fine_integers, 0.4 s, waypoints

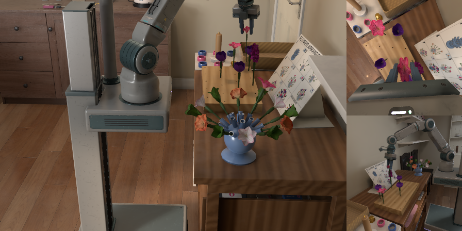R 503 446 288, 12 16 -98, 92 -40 5, 31. Base. Camera 242 -1600 889, -3 89 -45, 100 4 0
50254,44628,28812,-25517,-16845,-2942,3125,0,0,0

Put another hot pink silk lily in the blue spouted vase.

43746,31467,36737,-24211,-20984,-4829,2243,9,0,1
